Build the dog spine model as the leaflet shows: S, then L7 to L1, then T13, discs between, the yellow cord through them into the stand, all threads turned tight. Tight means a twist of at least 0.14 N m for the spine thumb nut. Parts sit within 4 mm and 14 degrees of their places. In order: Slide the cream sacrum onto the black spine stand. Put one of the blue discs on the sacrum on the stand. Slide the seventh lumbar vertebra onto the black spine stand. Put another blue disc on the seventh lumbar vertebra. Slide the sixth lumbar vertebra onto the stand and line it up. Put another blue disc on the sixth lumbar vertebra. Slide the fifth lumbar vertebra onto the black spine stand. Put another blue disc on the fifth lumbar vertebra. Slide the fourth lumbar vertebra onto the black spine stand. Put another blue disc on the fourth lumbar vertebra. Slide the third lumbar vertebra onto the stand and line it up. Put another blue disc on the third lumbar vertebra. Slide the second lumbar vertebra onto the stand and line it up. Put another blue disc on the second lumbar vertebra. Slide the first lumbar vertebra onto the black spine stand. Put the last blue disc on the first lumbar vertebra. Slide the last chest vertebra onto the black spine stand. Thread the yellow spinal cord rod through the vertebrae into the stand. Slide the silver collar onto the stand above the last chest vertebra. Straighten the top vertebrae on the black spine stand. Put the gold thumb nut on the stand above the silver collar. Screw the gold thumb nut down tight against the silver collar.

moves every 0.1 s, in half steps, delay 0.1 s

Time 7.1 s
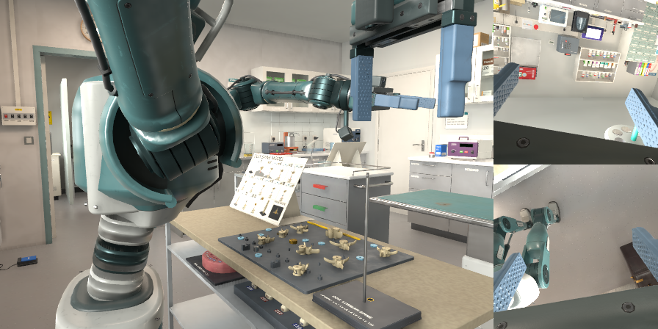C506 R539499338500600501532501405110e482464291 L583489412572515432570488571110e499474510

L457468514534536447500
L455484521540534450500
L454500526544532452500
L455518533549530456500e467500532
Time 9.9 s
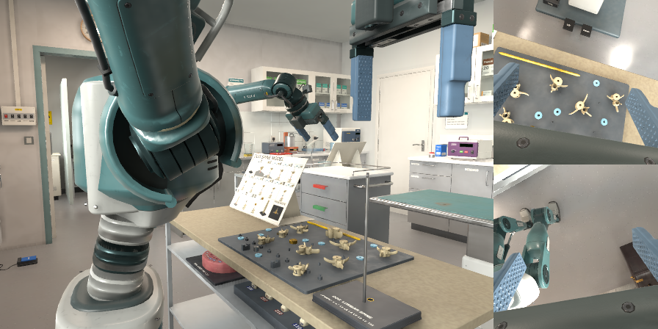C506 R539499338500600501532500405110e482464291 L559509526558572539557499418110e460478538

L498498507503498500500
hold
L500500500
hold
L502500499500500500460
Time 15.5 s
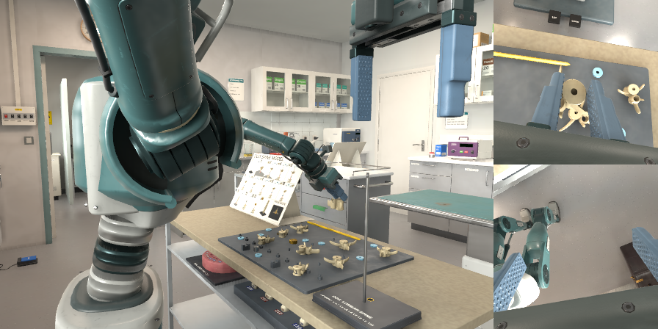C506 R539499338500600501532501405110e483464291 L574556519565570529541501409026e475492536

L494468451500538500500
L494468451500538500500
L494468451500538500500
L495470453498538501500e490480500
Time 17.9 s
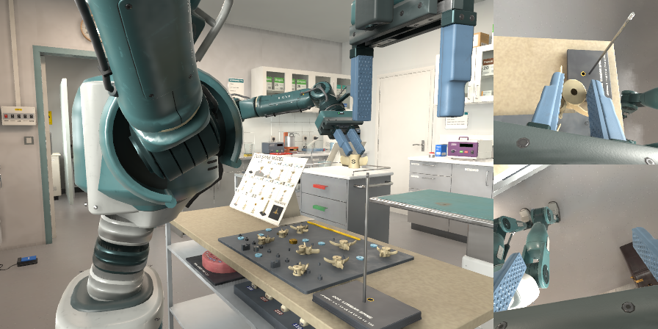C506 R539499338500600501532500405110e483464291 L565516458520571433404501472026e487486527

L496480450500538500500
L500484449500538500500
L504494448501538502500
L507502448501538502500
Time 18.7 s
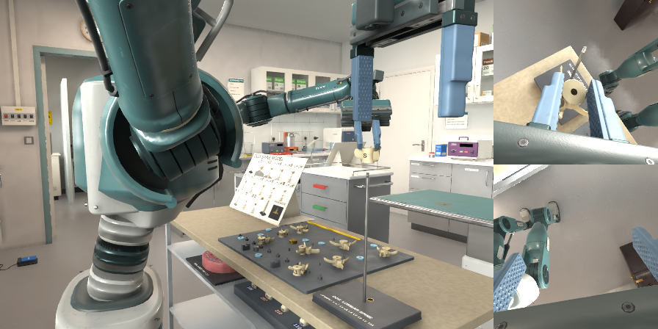C506 R539499338500600501532500405110e483464291 L566511438483571432403500524026e507487505

L502500499
hold
hold
L495502484
L488502463
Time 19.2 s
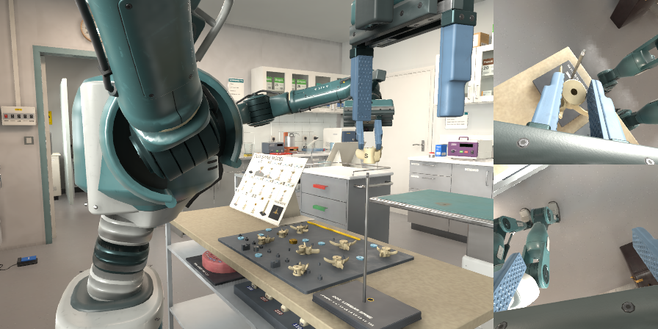C506 R539499338500600501532500405110e483464291 L566511437482571432403499526026e508487503

L487500452
L487500452
L491500466e502492493
L496500485
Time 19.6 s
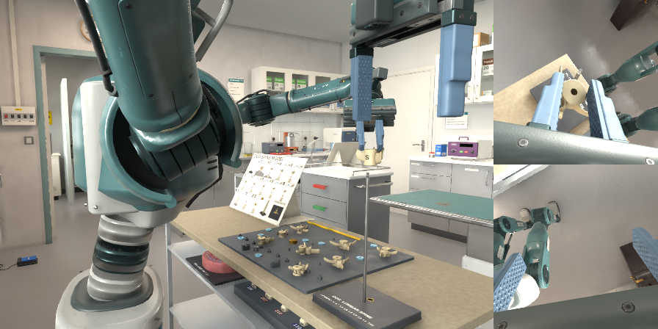C506 R539499338500600501532500405110e483464291 L564512430482571432403500526026e508486501

hold
hold
L490500485
L483500470
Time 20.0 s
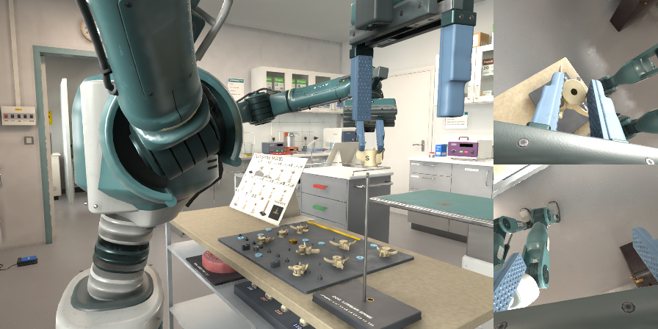C506 R539499338500600501532500405110e483464290 L563512427482571433403499526026e509486501

L482502465
L486506473
L492512486
L496514495
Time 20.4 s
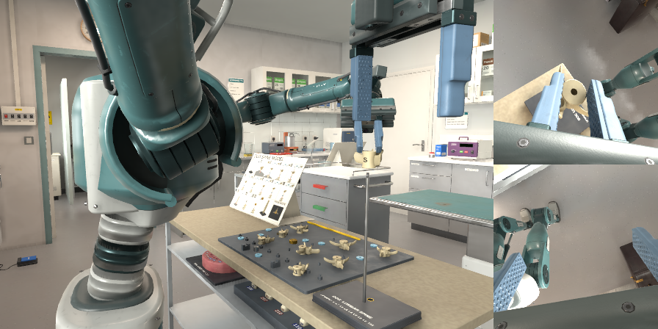C506 R539499338500600501532501405110e483464290 L560512421482571432403500526026e509485501

L500514500
L500514500
hold
hold
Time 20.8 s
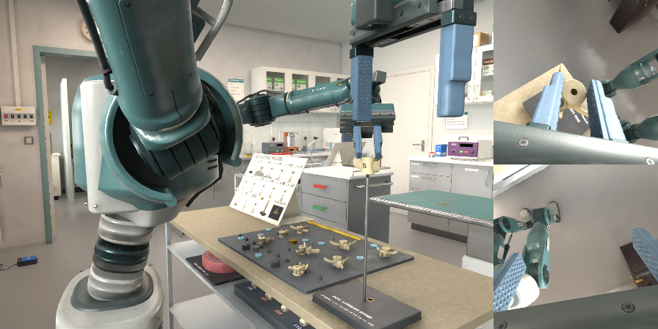C506 R539499338500600501532500405110e483464290 L559515420482571432403500526026e509487501

hold
L500522500
L500548500
L500574500
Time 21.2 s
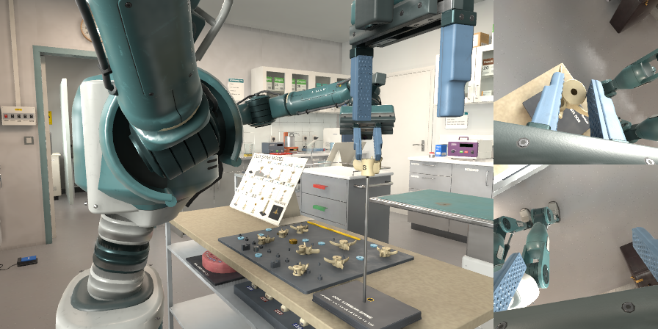C506 R539499338500600501532500405110e483464290 L559517420482571432403500526026e509488501

L501588502e499540511
L500598500e499544508
L500596500e499546506
L500596500e501548502
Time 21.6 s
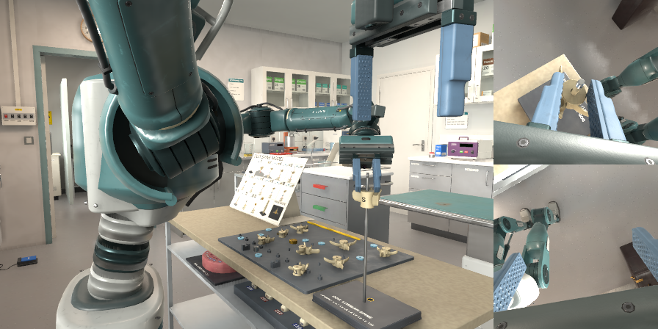C506 R539499338500600501532500405110e483464290 L559535420482571432403500526026e509496503

L500596500e500546500
Re498500501 L500598500
L501596502
L500596500
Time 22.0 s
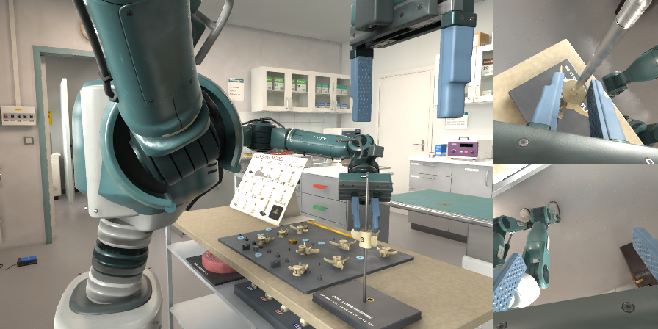C506 R539499338500600501532501405110e482465291 L559555420481571432403499526026e510506503

L500598500
L501586502
L500576500
L500552500
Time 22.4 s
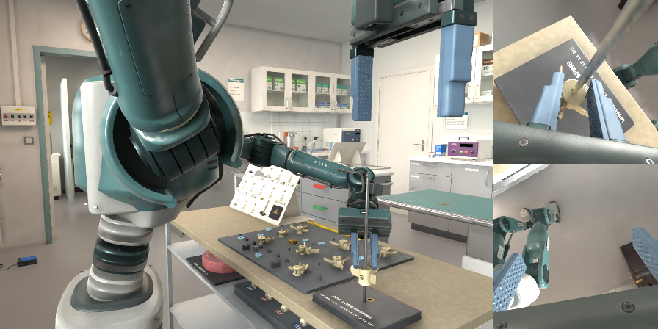C506 R539499338500600501532500405110e482464291 L559575420481571432403499526026e509517500

L500532500
L500514500
L500506500500500500497
L500502500
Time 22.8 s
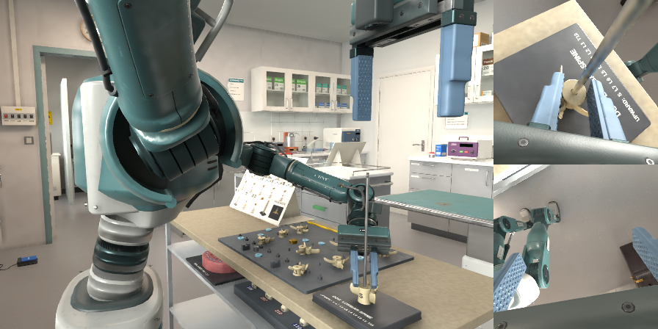C506 R539499338500600501532500405110e482464291 L559583420482571432403500526026e509522498

hold
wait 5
L500502500500500500510
L500502500500500500507
hold
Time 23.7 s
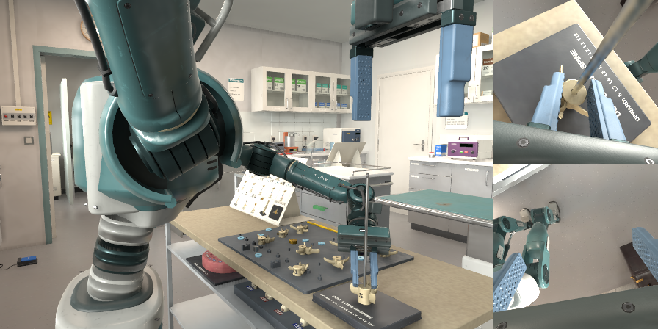C506 R539499338500600501532500405110e482464291 L559583420481571432403500526026e509522498

hold
L502490509
L507476525
L503466546500498500509
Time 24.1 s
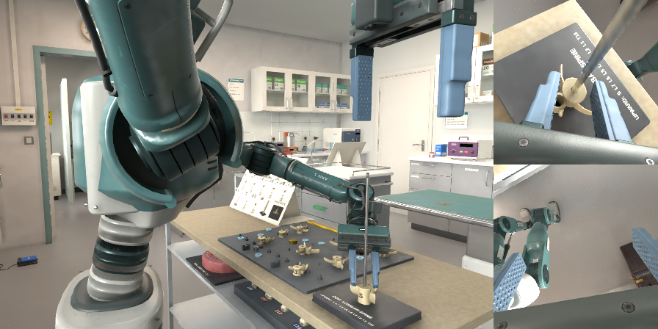C506 R539499338500600501532500405110e482464291 L559582421481571432403500526033e509522498

L494462563500496500500
L478468574500494500510
L456482579500490500500
L441494580500488500500
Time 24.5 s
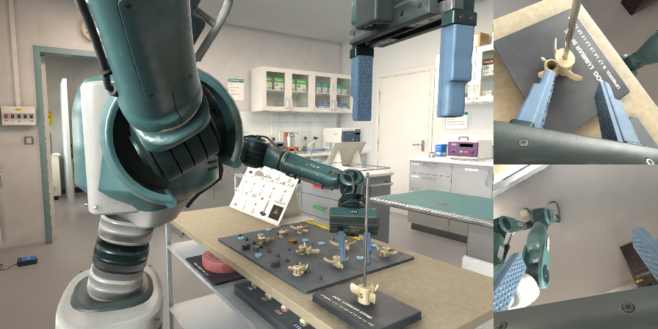C506 R539499338500600501532501405110e482464291 L558576433483571432403500523043e505517508

L436500580500488500500
L434504578500488500500e422484575
L432504578498486501500
L433502579498486501500
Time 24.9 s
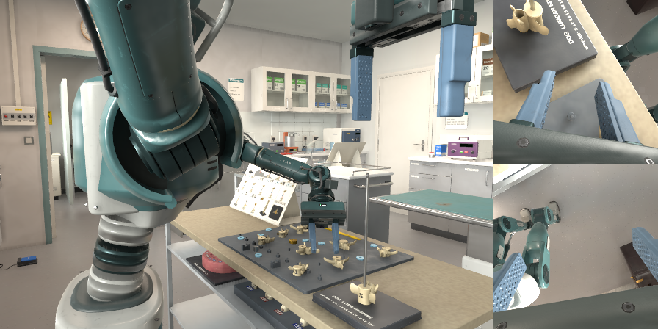C506 R539499338500600501532501405110e482464291 L543575452491571430401500513043e489515527

L434504578501488502500
L433504579501488502500
L433504577500488500500
L433504579498488501500
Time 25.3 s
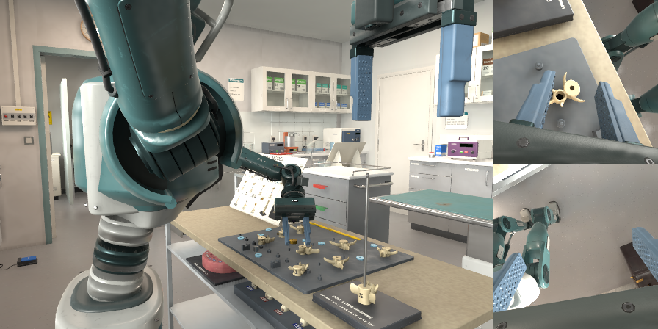C506 R539499338500600501532501405110e482464291 L529576468498571430400500503043e469513538

L434506578498488501500
L438510576500488500500
L439514572501488502500
L448522563501488502500
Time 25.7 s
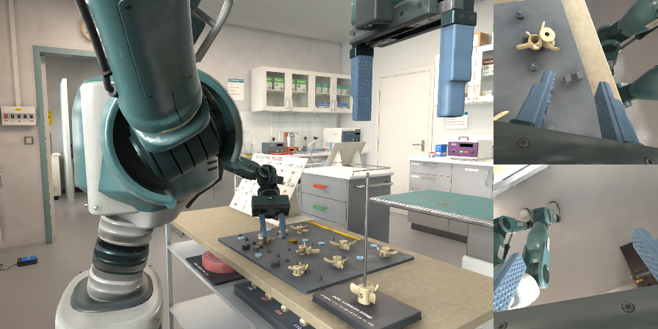C506 R539499338500600501532501405110e482464291 L517577483504571429400500494043e448511544

L456536553500488500500
L467544539500490500500e473498498
L483544521e497500500
L495534507500498500500
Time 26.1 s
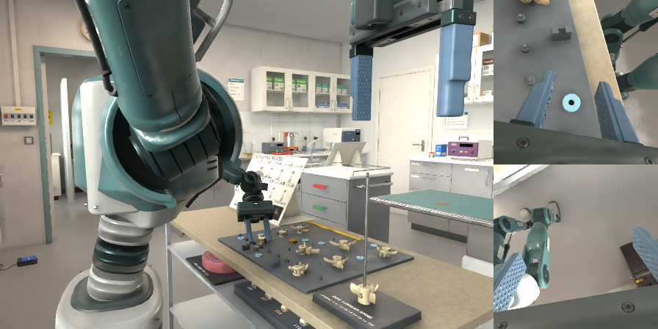C506 R539498338500600501532500405110e482464291 L507585495510571430401500485043e436510544

L500518500
hold
hold
hold
L501512502501500502497
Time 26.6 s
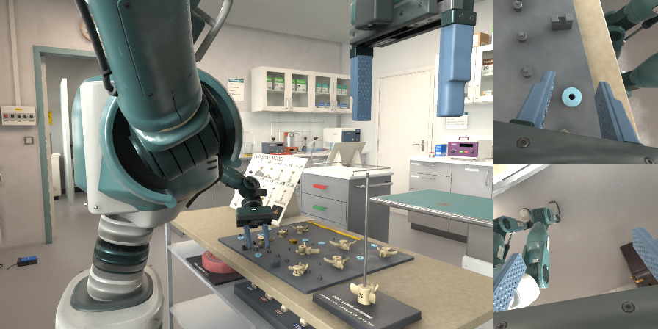C506 R539499338500600501532500405110e482464291 L507588495511571430401500485043e437510544

L500524500
L498528501500498500497
L498520501
L500510500500500500497
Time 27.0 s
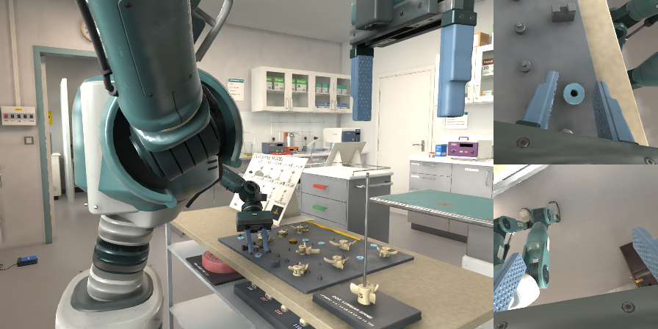C506 R539499338500600501532500405110e482464291 L507593495511571430401500484037e438512544

hold
L500500500500500500497
hold
L500500500500500500497
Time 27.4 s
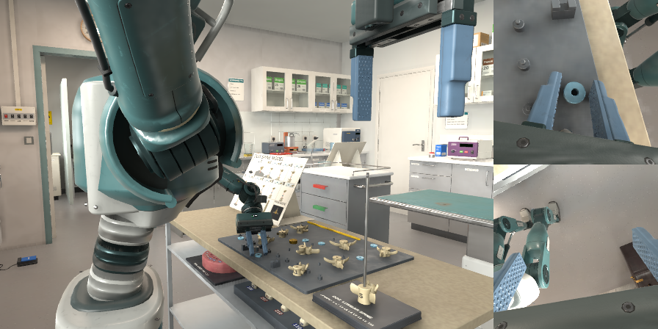C506 R539499338500600501532500405110e482464291 L507593495511571430401500484031e439512544

hold
L500500500500500500497
hold
L500500500500500500497
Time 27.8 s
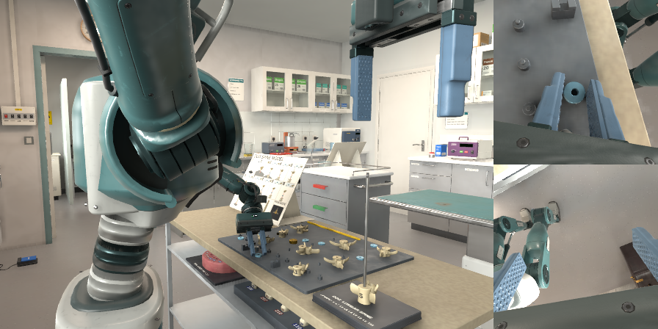C506 R539499338500600501532500405110e482464291 L507593495511571430401500484025e439512544

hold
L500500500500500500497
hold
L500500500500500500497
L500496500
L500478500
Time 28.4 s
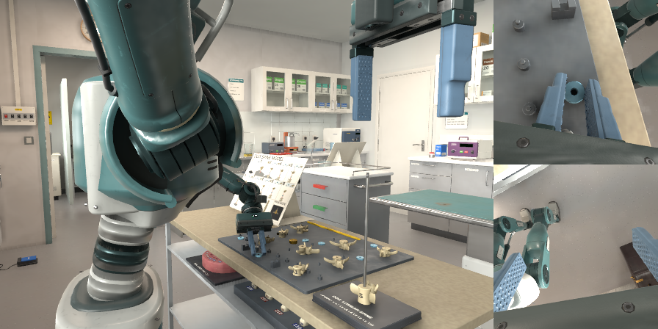C506 R539499338500600501532500405110e482464291 L507593495511571430401500484021e439512544

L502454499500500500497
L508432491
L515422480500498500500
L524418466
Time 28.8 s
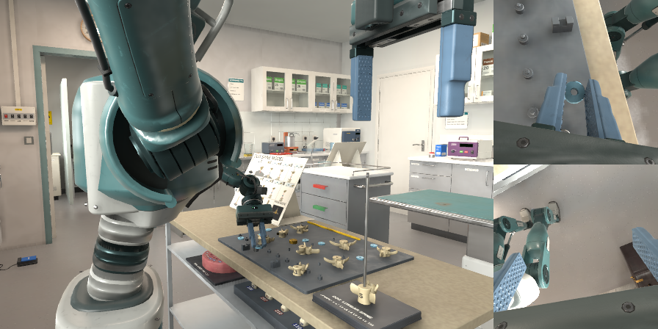C506 R539499338500600501532500405110e482464291 L507587495511571430401500484021e436510544

L531420455500496500500
L539424446498496501500
L542428441498496501500
L545432438499494498500e542486502
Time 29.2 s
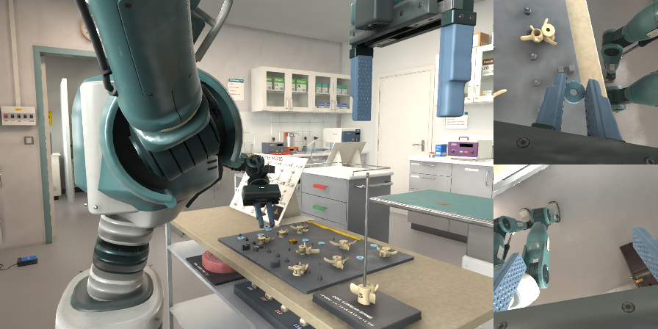C506 R539499338500600501532500405110e482464291 L512570487512571431402500482021e437507544

L547430434499494498500e551482500
L546432435500494500500e557482498
L547432434500494500500e565482494
L548432436499494498500e568480489
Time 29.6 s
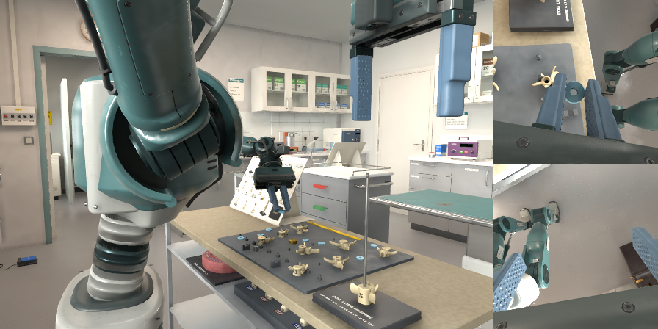C506 R539499338500600501532500405110e482464291 L522555474515571431402499478021e448504544

L547430434499496498500e570472485
L546432435500496500500
L547432434500494500500
L549432433499494498500
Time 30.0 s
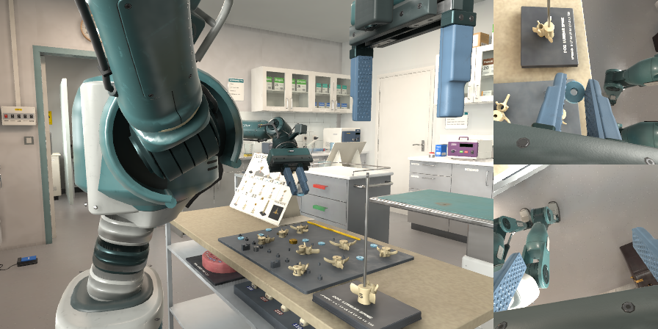C506 R539499338500600501532500405110e482464291 L532541460518572432403500475021e463498541

L550434432499494498500
L552436430499494498500
L555442431500494500500e569456452
L556456429500494500500e569458445
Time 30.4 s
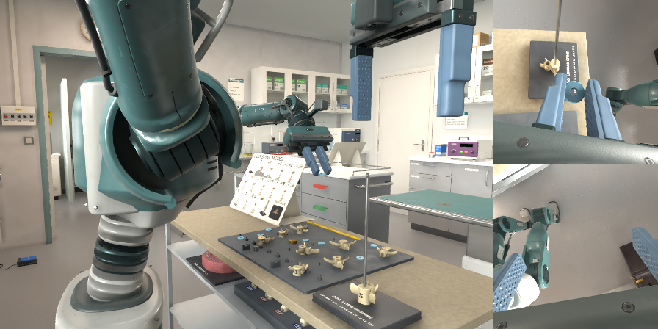C506 R539499338500600501532500405110e482464291 L542527446521572433404500471021e478490534

L557470431499494498500
L549486443
L536496461499498498500
L519502482500498500500
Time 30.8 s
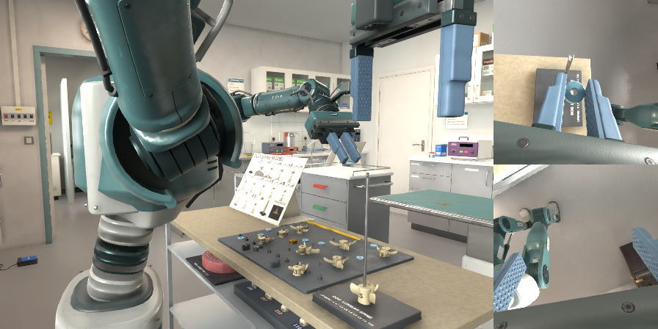C506 R539499338500600501532500405110e482464291 L554518431523572434406500467021e492484522

L506502495
hold
hold
hold
L507502484
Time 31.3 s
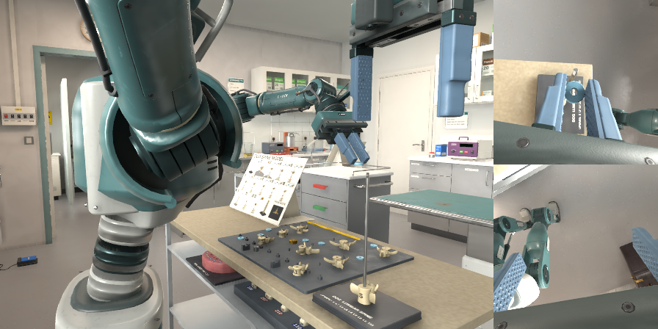C506 R539499338500600501532500405110e482464291 L557519427524572434406500466021e494484520

L512504467
L514506463
L510508471
L506512485
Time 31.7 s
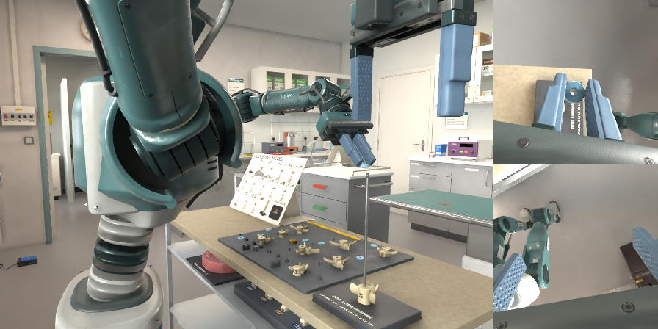C506 R539499338500600501532500405110e482464291 L559519423524572434406500466021e498483516

L502516496
L500516500
L500514500
hold
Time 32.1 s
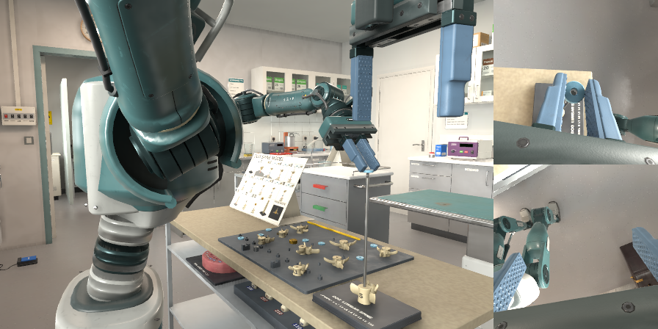C506 R539499338500600501532500405110e482464291 L560522420524572434406500466021e499484515

hold
hold
L500524500
L500550500
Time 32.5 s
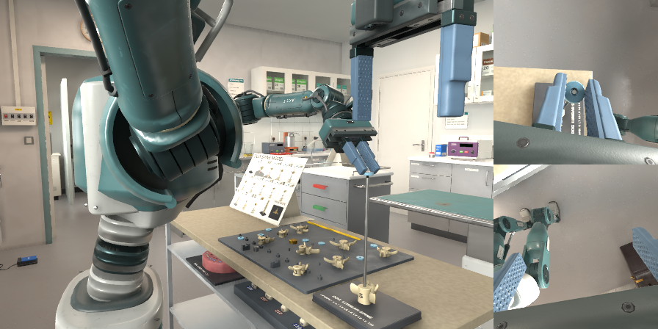C506 R539499338500600501532500405110e482464291 L560523420524572434406500466021e499485515

L498578501
L498590501e507538502
L500600500e509538498
L500598500
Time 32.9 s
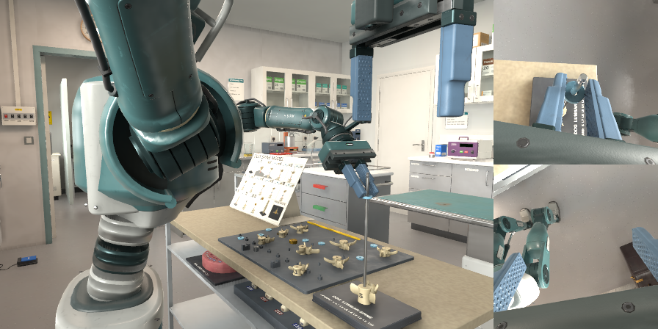C506 R539499338500600501532500405110e482464291 L560538420524572434406500466021e500491515

L500600500
L500598500
L498602501500500500497
L497598500500500500497
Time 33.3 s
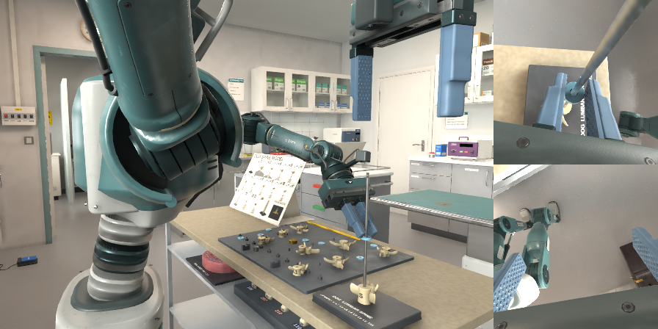C506 R539499338500600501532500405110e482464291 L560559420524571434406500466020e502501514

L498590501
L500578500
L500558500500500500500
L500534500
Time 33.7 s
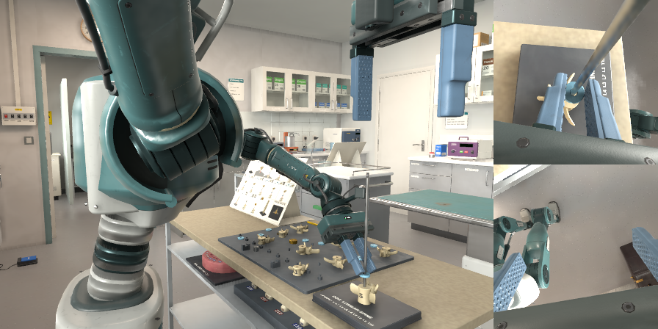C506 R539499338500600501532500405110e482464291 L560576420524571434406500466020e503513512

L500514500
L498506501
hold
hold
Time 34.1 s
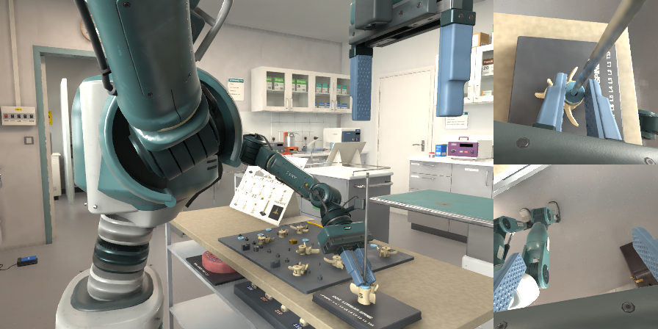C506 R539499338500600501532500405110e482464291 L560582420524571433406500466020e503516512

L498506501501500502512
hold
hold
hold
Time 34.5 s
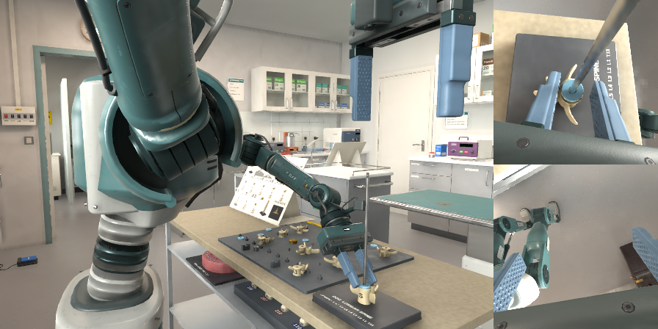C506 R539499338500600501532500405110e482464291 L559582420524571434406500466032e503516512

L499490508
L492474525
L483462547500498500509e471466544
L471460567500496500500
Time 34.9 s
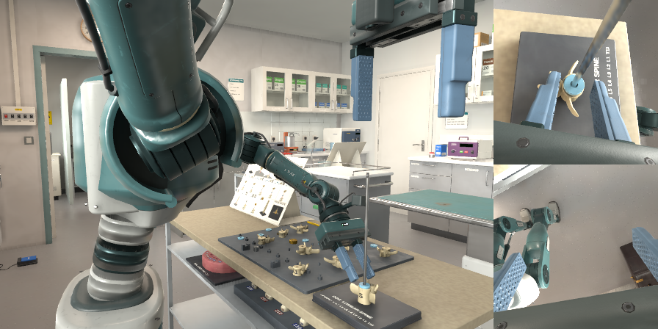C506 R539499338500600501532501405110e482464291 L558579423524571434406500466033e501515514

L464468583500492500505
L459482592500488500500
L454494596498486501500
L452498597498484501500
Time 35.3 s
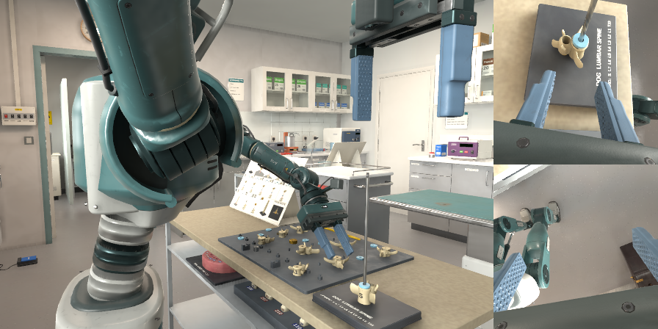C506 R539499338500600501532501405110e482464291 L552574439528571435408500461042e489508527

L452500597501484502500
L454500599501484502500e401492546
L452502600500484500500e396492540
L452502600500484500500e394496531
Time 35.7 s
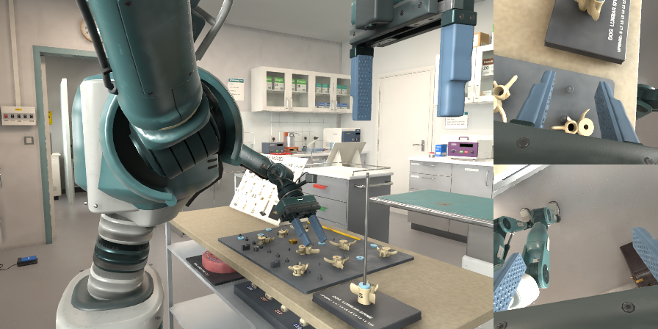C506 R539498338500600501532501405110e482464290 L541573462536571440414499449042e469507539

L452500600500484500500e397498521
L452498600500484500500
L452500600500484500500
L452502600501482502500
